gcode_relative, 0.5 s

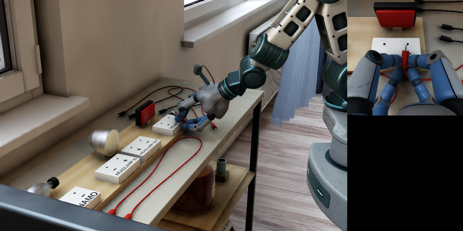R 481 -251 44, 68 -31 -67, -73 -45 -52, 20, tips 0 -21 158, 20 0 158, 0 18 158, -18 0 157. Base. Camera 517 1042 576, 0 -93 -37, -100 0 0

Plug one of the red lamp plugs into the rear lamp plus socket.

G91 G1 X-2.2 Y0.1 Z7.8 A0.5 B0.5 C0.0 S0.0
M100 (thumb) 0.0 2.9 -0.8
M100 (index) -3.0 0.0 -0.7
M100 (middle) 0.0 -3.7 -1.0
M100 (ring) 2.3 0.0 -0.9
